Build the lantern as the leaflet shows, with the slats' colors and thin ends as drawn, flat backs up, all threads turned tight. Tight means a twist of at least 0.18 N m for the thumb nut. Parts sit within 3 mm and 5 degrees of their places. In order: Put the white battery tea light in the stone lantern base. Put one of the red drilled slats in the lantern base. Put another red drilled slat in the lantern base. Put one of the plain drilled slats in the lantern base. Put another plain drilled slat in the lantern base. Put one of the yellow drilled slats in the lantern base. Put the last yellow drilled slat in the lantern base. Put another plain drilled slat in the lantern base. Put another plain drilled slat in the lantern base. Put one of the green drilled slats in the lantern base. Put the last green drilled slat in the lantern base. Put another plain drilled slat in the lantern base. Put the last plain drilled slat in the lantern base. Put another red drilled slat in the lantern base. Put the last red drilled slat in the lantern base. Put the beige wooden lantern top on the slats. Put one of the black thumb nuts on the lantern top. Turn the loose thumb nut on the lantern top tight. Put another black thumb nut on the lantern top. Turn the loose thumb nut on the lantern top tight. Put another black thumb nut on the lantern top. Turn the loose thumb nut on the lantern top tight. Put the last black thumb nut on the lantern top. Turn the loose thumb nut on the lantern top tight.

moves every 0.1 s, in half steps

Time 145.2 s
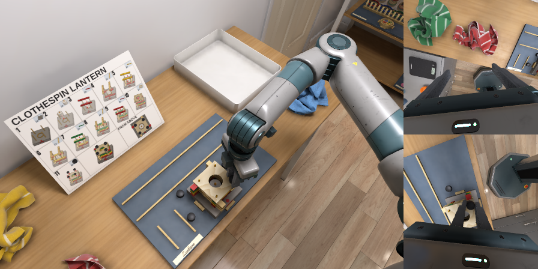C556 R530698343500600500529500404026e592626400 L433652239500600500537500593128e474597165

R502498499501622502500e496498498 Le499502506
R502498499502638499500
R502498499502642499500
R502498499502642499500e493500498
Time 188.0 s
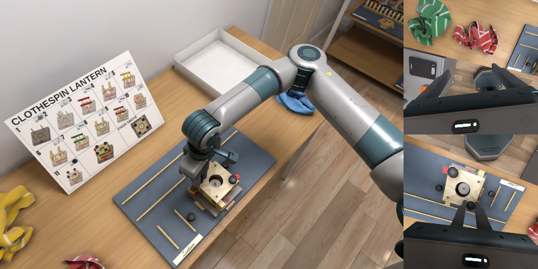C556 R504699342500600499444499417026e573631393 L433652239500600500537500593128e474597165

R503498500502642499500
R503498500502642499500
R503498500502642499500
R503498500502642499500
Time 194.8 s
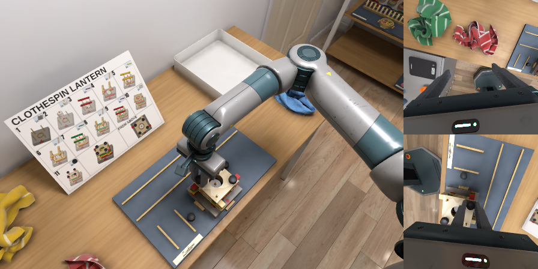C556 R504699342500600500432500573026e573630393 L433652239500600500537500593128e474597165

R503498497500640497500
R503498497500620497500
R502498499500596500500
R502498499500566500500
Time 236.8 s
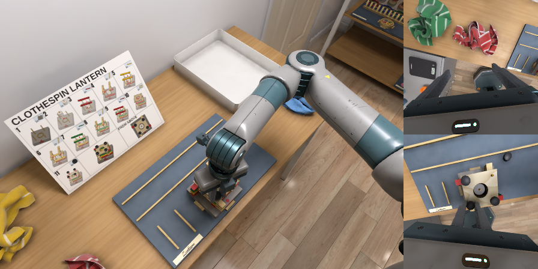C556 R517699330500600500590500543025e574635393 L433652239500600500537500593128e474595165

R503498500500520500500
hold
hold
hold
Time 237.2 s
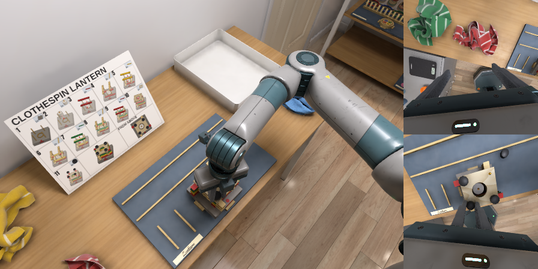C556 R517699330500600500593500538025e574635393 L433652239500600500537500593128e474595165

R502498499500502500511
hold
R502496499
R502486499e497488500
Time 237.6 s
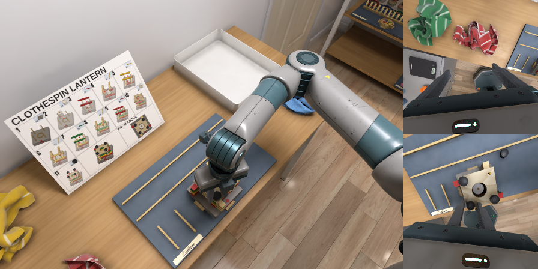C556 R517699330500600500593500537036e574635393 L433652239500600500537500593128e474595165

R502474499500494500500
R497466505500474500500
R489464512500450500500
R472474528500426500500
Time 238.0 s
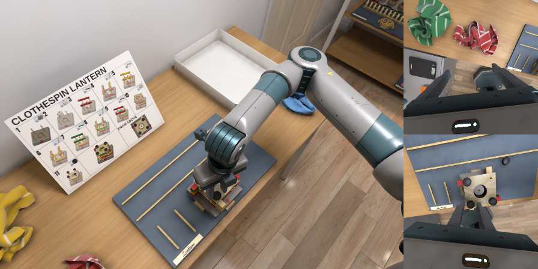C556 R516694331500600500585500552036e574632393 L433652239500600500537500593128e474595165

R459486541500412500500
R447494552500402500500
R446498554501400502500
R457502543501398502500e492498496
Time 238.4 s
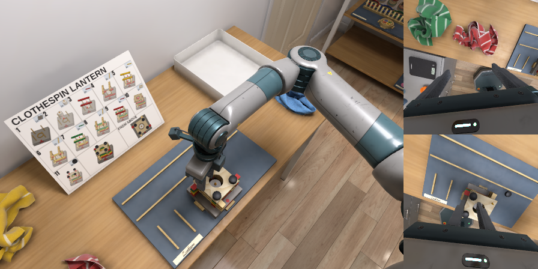C556 R507693339501600499544500590036e573632393 L433652239500600500537500593128e474595165

R472510528500404503500e496500498
R486520514500422503500
R495528507500448503500
R501528502501472502500
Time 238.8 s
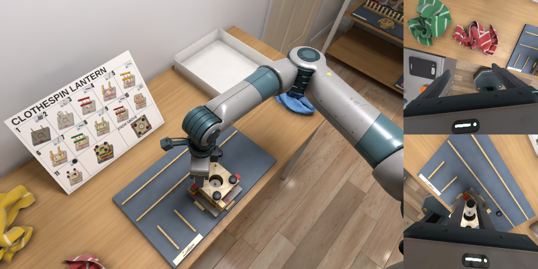C556 R505697342500600499503501600036e573632393 L433652239500600500537500593128e474595165

R502522499
hold
hold
R502500499500500500500
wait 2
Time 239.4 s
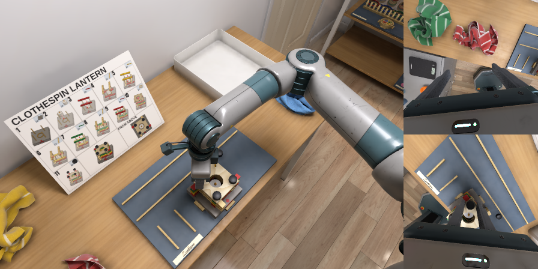C556 R504699342500600500500500600036e573634393 L433652239500600500537500593128e474595165

hold
R502498499500500500464
hold
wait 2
R503498500500506500500
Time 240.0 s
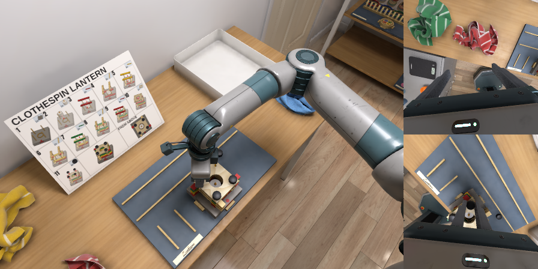C556 R504699342500600500500500600025e573634393 L433652239500600500537500593128e474595165

R503498500500516500500
R503498500500526500500
R502498499500532500500
R502498499500528500500
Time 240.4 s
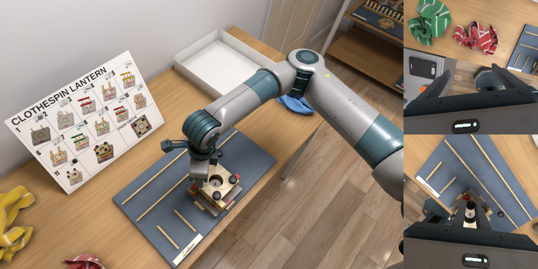C556 R504699342500600499510501599025e573634393 L433652239500600500537500593128e474595165

hold
R502498499500510500500
hold
hold
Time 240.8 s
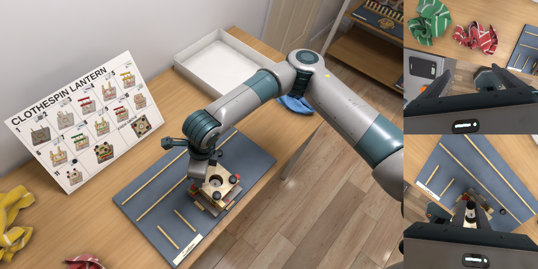C556 R504699342500600499518501598025e573634393 L433652239500600500537500593128e474595165

hold
R503498500500502500511
hold
hold
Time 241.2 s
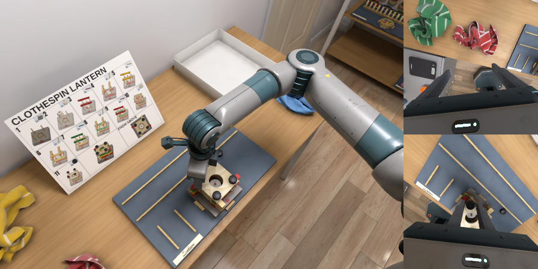C556 R504699342500600499519501598036e573634393 L433652239500600500537500593128e474595165

hold
R502486499
R502468499
R503454500501496502500
R505452503500488500500
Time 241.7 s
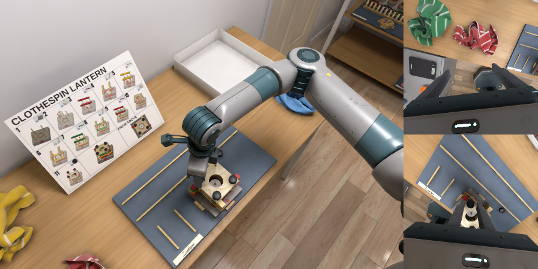C556 R504696342500600499519501598036e573632393 L433652239500600500537500593128e474595165

R511464514500466500500
R518478529500434500500
R524492545500404500500
R529498554500386500500e544494519
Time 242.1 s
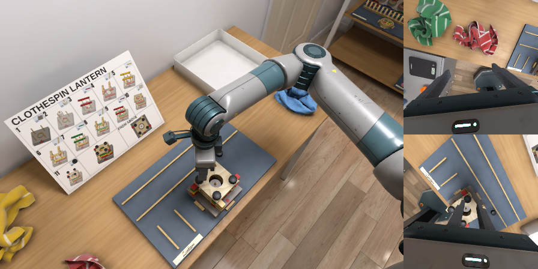C556 R506691345500600499495501600036e577630395 L433652239500600500537500593128e474595165

R531498557500378500500
R531498557500376500500
R533498556500374500500
R531498557500374500500
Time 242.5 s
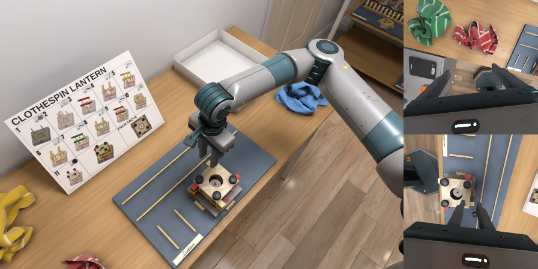C556 R512691356500600499425501566036e586630398 L433652239500600500537500593128e474595165

R531498557500372500500
R531498557501372502500e543496511
R533502559501374502500e549496512
R531510557501374502500e544498510
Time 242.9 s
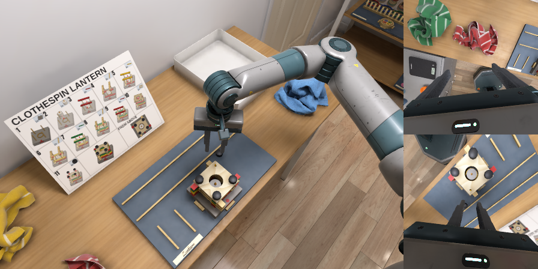C556 R517691366500600500400500498036e595629400 L433652239500600500537500593128e474595165

R531528557500376500500
R527560552500384500500
R525590547502400499500
R517606530502430499500
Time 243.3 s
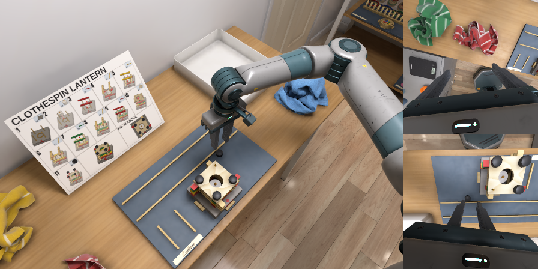C556 R521699376500600499424500435036e603632402 L433652239500600500537500593128e474595165

R511604517503460500500
R507576505
R504546499501494502500
R502520499
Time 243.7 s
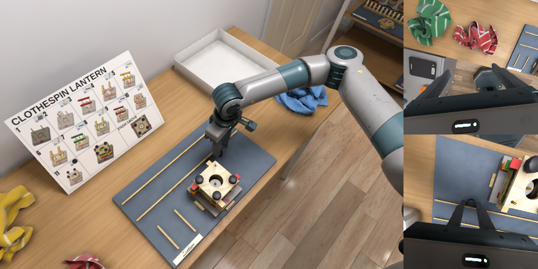C556 R523714378501600500437500423036e604638402 L433652239500600500537500593128e474595165

hold
hold
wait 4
R502496496
hold
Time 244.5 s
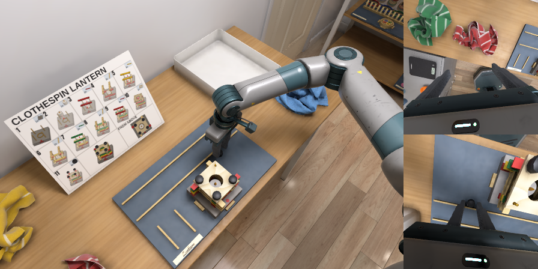C556 R523715378500600500437500423036e604638401 L433652239500600500537500593128e474595165

hold
R500498497
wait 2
R499508498
R499518498
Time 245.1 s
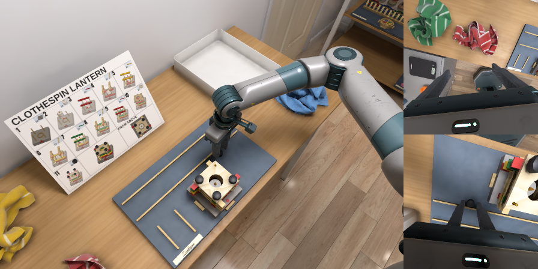C556 R522716378500600500437500423036e604638401 L433652239500600500537500593128e474595165

R499526498
R500526500
R500520500
R502512499498500501464
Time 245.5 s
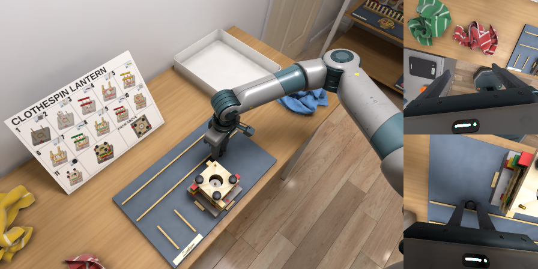C556 R522721378500600500437500423036e603640401 L433652239500600500537500593128e474595165

hold
hold
hold
R500494497
R502480496
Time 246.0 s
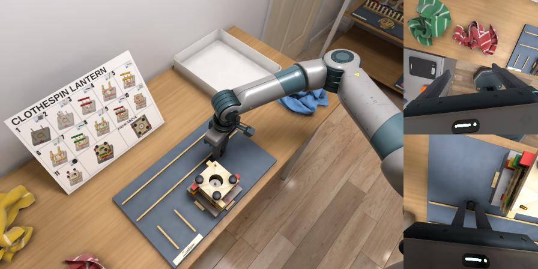C556 R522721378500600499437499423026e603640401 L433652239500600500537500593128e474595165

R499456493500494500500
R497410477500474500500e486464501
R492372455500448500500e474452500
R485360425502416499500e456448497
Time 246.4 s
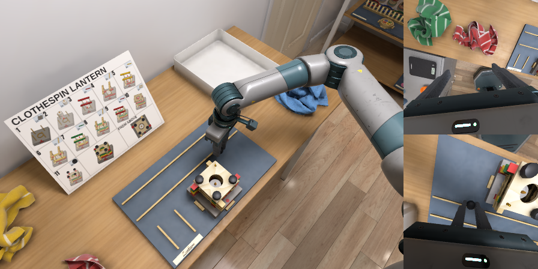C556 R521709375499600499447499415026e603636402 L433652240500600500537500593128e474595165

R481376404502392499500e438456491
R479420398502384499500
R479458408500394500500
R487490433499424498500
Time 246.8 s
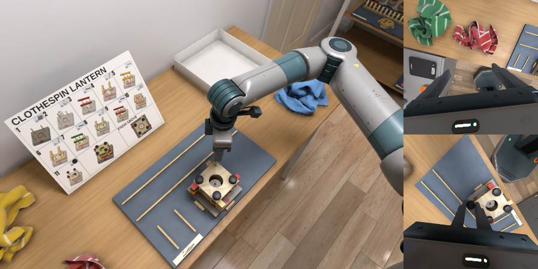C556 R518693360500600500507500400026e593630400 L433652239500600500537500593128e474595165

R494502461499456498500
R499508483
R502508493
R502506499
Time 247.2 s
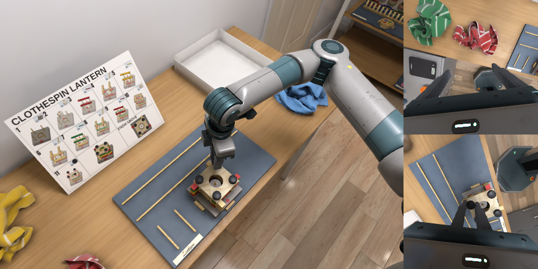C556 R517694355501600500526500403026e589631399 L433652239500600500537500593128e474595165

R502504499
hold
hold
hold
R502500499
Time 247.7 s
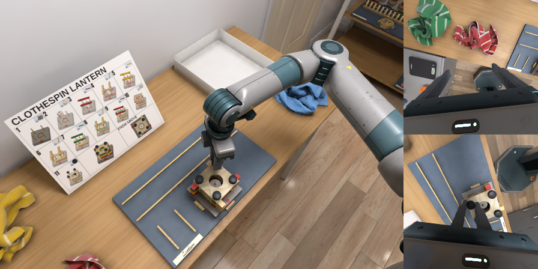C556 R517695355501600500526500403026e589631399 L433652239500600500537500593128e474595165

R503502500
R503508500
R502512499
R502514499
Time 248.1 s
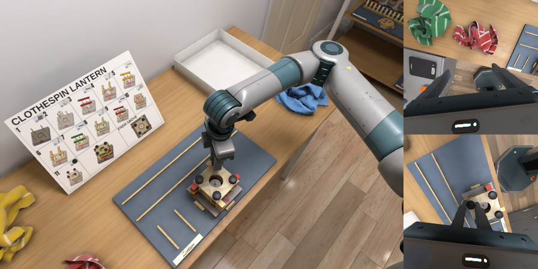C556 R517697355501600500526499403026e589632399 L433652239500600500537500593128e474595165

R500512497
R502508499
R502506499501506502500
R502502499501544502500
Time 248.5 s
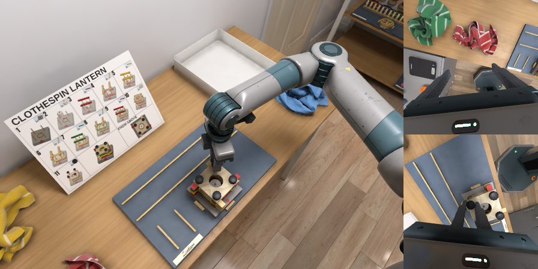C556 R517698355501600500525500403026e589633399 L433652239500600500537500593128e474595165

R502500499501590502500e497500500
R502500499500626500500
R502500499500638500500
R502500499500642500500
